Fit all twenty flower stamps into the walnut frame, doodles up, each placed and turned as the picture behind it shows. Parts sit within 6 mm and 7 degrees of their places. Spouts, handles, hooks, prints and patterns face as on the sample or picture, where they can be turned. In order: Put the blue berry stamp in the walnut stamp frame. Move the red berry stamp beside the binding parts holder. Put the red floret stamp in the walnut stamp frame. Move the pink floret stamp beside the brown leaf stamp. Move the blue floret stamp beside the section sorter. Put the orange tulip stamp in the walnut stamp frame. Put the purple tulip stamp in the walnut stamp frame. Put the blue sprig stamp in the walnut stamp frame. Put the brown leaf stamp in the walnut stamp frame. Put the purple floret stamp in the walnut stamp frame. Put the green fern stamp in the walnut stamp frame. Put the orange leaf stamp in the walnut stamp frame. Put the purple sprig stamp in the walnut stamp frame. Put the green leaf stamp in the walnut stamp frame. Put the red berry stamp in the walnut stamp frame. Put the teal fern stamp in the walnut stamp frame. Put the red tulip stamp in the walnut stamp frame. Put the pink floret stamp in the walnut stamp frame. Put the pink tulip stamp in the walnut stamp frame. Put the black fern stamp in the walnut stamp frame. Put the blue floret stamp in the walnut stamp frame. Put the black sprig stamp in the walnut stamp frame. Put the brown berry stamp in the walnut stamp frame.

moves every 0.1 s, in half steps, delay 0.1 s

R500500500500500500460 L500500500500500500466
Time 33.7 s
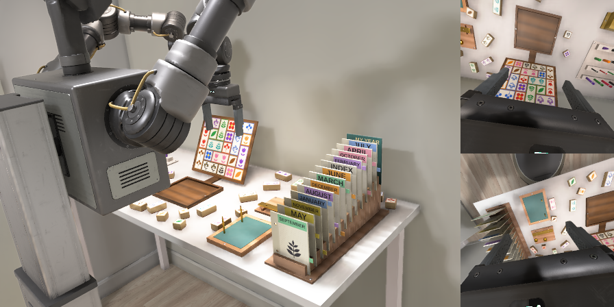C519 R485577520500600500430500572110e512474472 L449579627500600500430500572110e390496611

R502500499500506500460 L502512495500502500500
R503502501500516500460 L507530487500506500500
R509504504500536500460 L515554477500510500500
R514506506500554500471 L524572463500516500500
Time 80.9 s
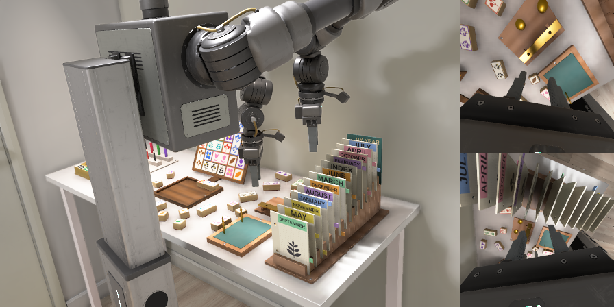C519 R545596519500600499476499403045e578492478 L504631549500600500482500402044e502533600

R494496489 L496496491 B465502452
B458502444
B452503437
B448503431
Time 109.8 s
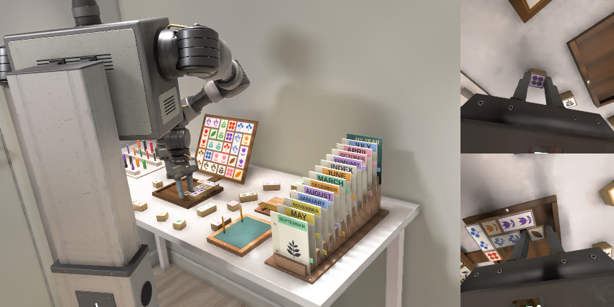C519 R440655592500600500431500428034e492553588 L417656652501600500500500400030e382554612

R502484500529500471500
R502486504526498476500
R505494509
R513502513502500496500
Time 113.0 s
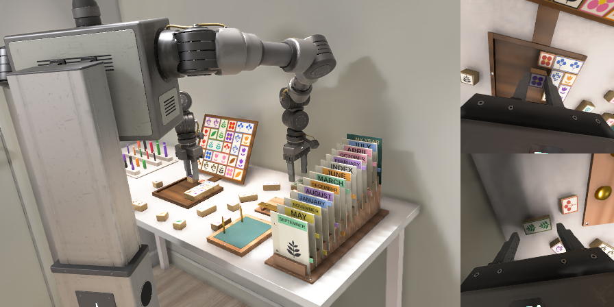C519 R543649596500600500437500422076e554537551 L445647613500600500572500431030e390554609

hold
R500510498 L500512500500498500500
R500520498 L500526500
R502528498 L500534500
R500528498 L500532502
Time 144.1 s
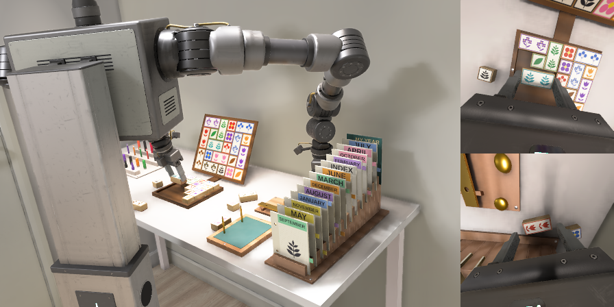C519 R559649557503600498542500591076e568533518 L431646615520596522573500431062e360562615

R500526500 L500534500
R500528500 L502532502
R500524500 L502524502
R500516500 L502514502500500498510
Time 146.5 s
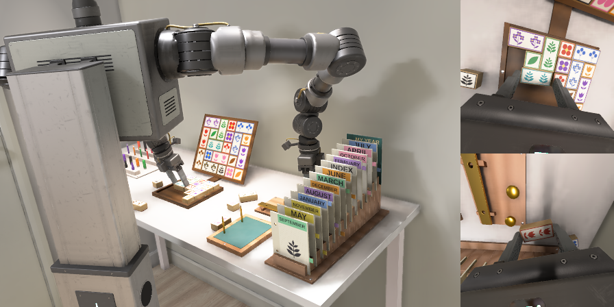C519 R545645564503600499545500589062e566533527 L434651613528595513570490429066e355566613

R371498562500508500500 L484466502
R371500562500508500500e447520611 L470468499498500502478
R371500562500508502500e437518612 L450472495495502508500
R373500562500510502500 L429478491495504512500
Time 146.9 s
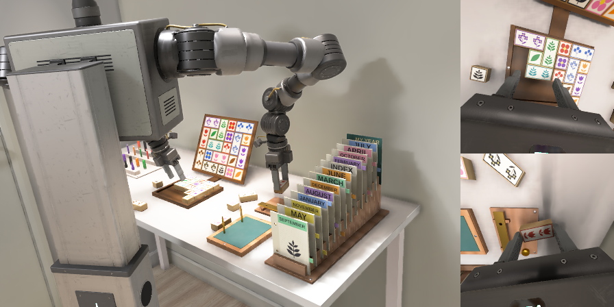C519 R520645576503600499550500587062e556538548 L428645613526596512570490429057e351561616

R373500562500510500500 L405482487494504516500
R371500562500510500500 L387488483492506517500
R371498562500508500500 L379490484492506519500
R371496562500508500500 L377492484492506519500
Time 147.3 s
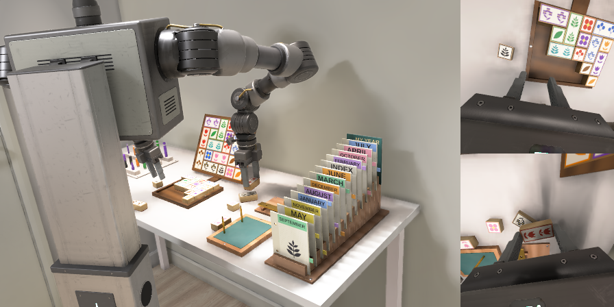C519 R498645587502600498555500584062e544541564 L410642611518598508568494427044e342558617

R373496562500508500500 L381492485492504519500e439458506
R375494562502510500500 L389494483492504519500e445452509
R373494562502510500500 L405496487492504515500e453460504
R371496562500510500500 L423500489493504513500
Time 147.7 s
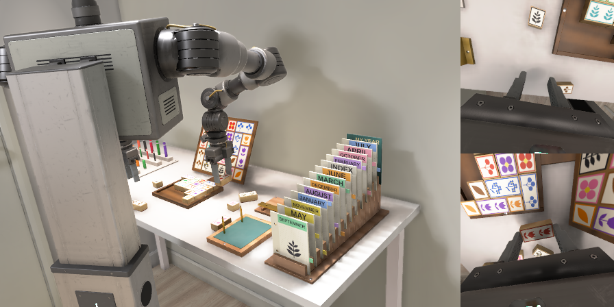C519 R472644600502600498560500580062e522545580 L387641608505600503566499425044e330551618

R371496562500508500500 L446500493
R373496562502508500500 L466504497497502506500
R378496561502508500500 L484508498
R386496557502508500500 L496510500
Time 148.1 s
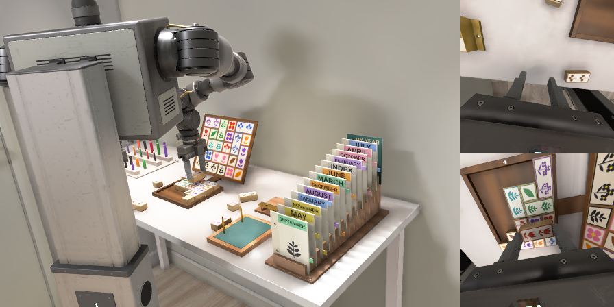C519 R447644612502600498565500576062e497547589 L378641606501600500565500424044e323548617

R401498549502506500500
R422500539502506500500
R445504527
R468508517500502500500
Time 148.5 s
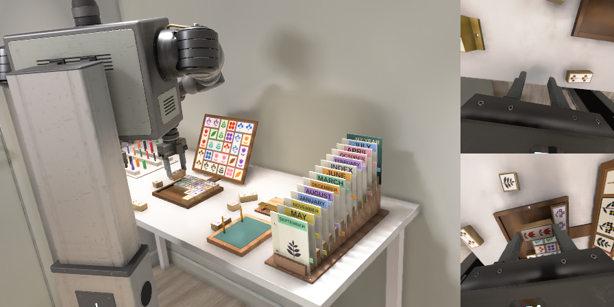C519 R428644621502600498568500573062e472547591 L377642606500600500565500424044e323549617

R487512507
R498514502
R500510500
hold
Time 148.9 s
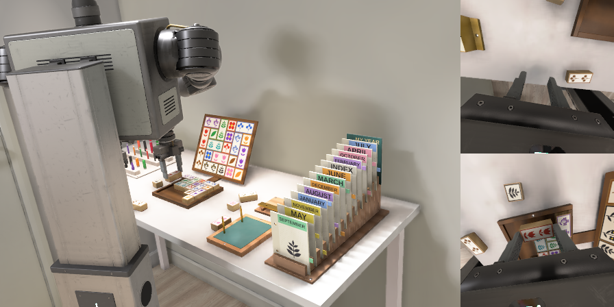C519 R425646623502600498569500573062e465549590 L377642606500600500565500424044e323549617

R500500500
hold
L500500498
hold
hold
hold
L500500498
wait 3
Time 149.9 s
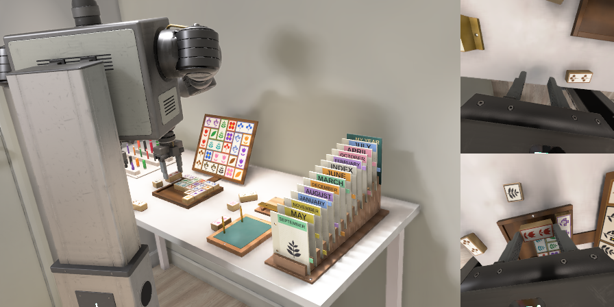C519 R425646623502600498569500573062e465549590 L377642606500600500565500424044e323549617

R500510500
R500520500
R500526496
R504524496
R504524496
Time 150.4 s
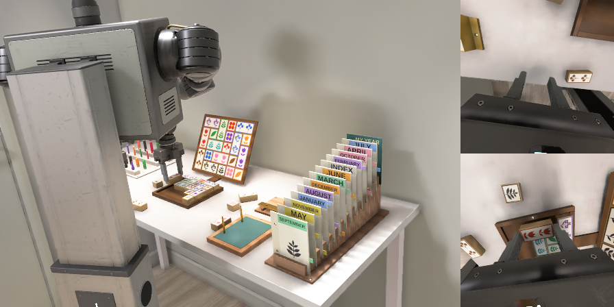C519 R425650623502600498569500573062e464552589 L377642606500600500565500424044e323549617

R502522498
R500516498
R500508500500502500510
R500502500500502500504
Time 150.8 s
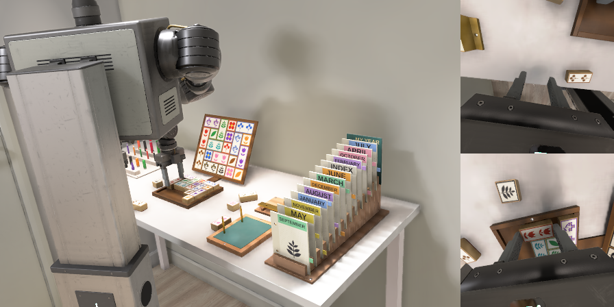C519 R426654622502600498569500573062e463554588 L378642606500600500565500424044e323549617

R500500500500500500500
hold
hold
hold
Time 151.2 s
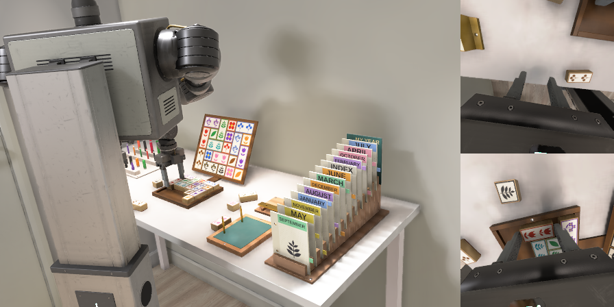C519 R426654622502600498569500572066e462554588 L377642606500600500565500424044e323549617

hold
hold
hold
hold
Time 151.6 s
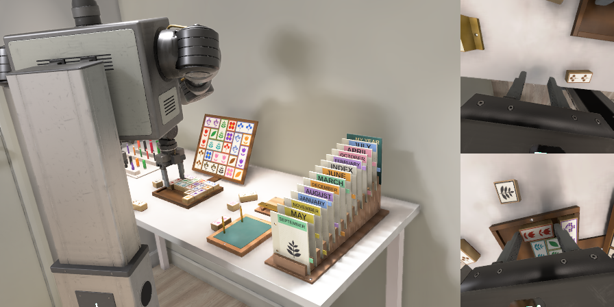C519 R426654622502600498569500572066e462554588 L377642606500600500565500424044e323549617

R500492500509500493500
R500486500517500486500
R502488502515500487500
R505498507
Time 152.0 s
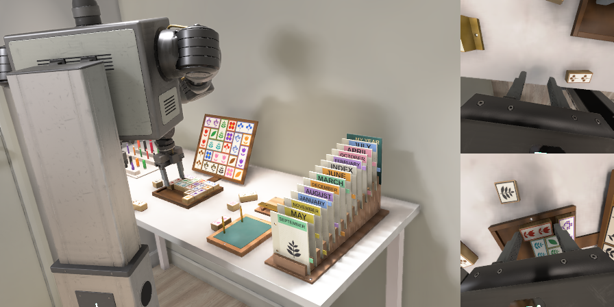C519 R426652623508600505569491572066e463553589 L378642606500600500565500424044e323549617

R511504511500500498500
R511502511
R505486507
R500472498
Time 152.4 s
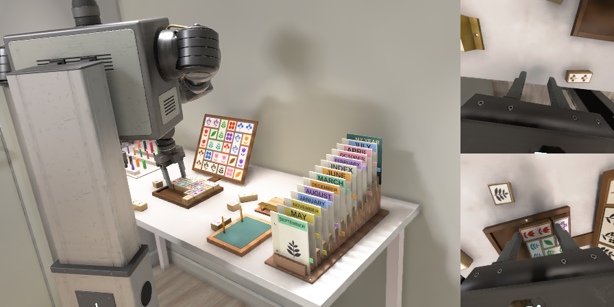C519 R427652624510599506569489572066e462553589 L377642606500600500565500424044e323549617

R505466488500506500500
R518470478502516502478
R536478463502530504500
R553486449502542504500e590498503
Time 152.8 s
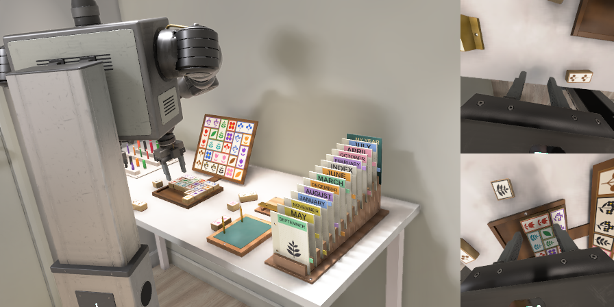C519 R430646620509599506576489564049e472549591 L377642606500600500565500424044e323549617

R569492432501554506500e602494500
R578496417503566508500e611490495
R583500410501572508500e612494487
R585504408499572506500e611508474
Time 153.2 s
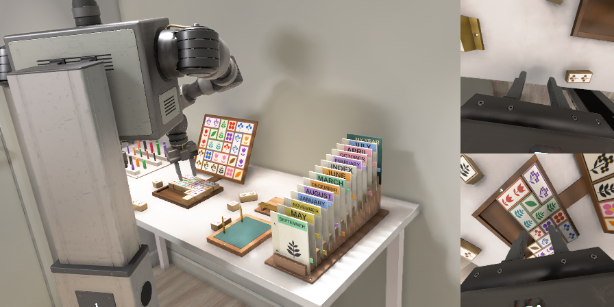C519 R445645605506600505596492527044e493548590 L377642606500600500565500424044e323549617

R585504410499572506500e605506470
R585506410499572506500e602500466
R587506408499574506500e603504456
R585504410499572506500e602512445
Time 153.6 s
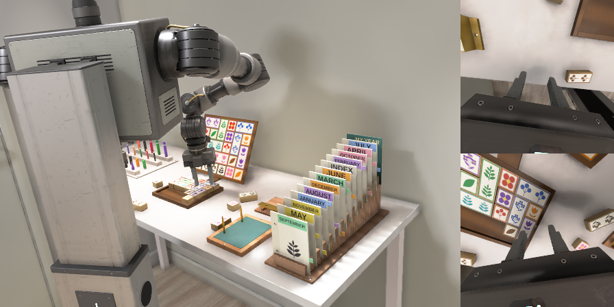C519 R460646590504600503599496484044e509549585 L378642606500600500565500424044e323549617

R583504412497572506500
R578504417497568506500
R565504430498556504500
R554504445498544502500
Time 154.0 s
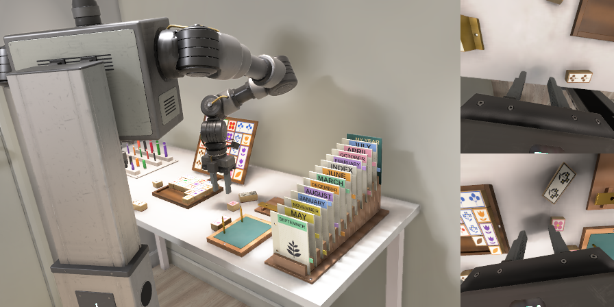C519 R476646573501600501580500440044e529551573 L378642606500600500565500424044e323549617

R536504463498530500500
R522506478498520500500
R509508489
R502510496
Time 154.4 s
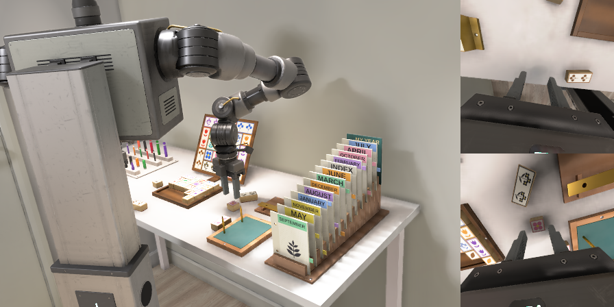C519 R483648566500600500566500425044e539553563 L377642606500600500565500424044e323549617

R500508500
hold
hold
hold
R500512502
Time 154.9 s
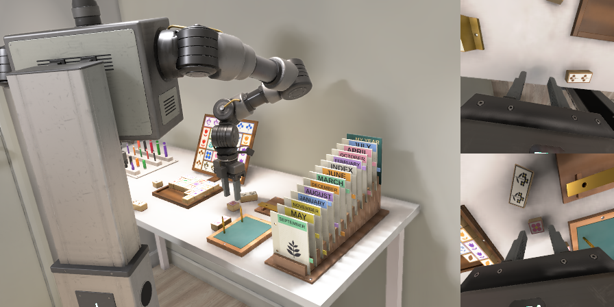C519 R483649566500600500567500426044e539554563 L377642606500600500565500424044e323549617

R500526502
R500534502
R500532502
R500522502
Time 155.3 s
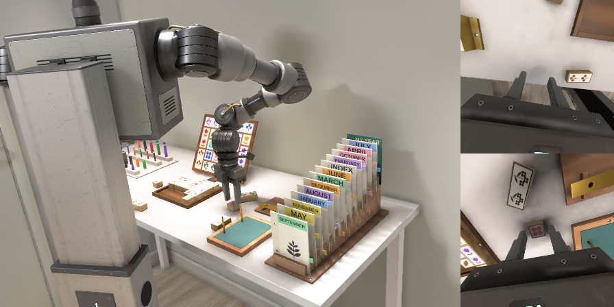C519 R483654566500600500567499426044e538556562 L378642606500600500565500424044e323549617

R500512500502500500478
hold
R498500498
hold
